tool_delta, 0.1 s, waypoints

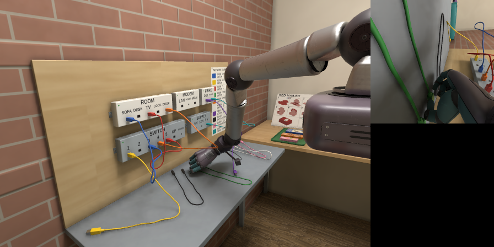R 20 452 924, -60 67 44, -59 0 -81, 14, tips 16 27 106, 17 67 108, 6 43 74, -10 41 66, -22 39 60. Base. Camera 1278, -1 24 97, 100 4 0

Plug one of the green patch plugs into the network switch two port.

R501500501500500500500t501500501i500500500m500500500r500500500l500500500 B501500500
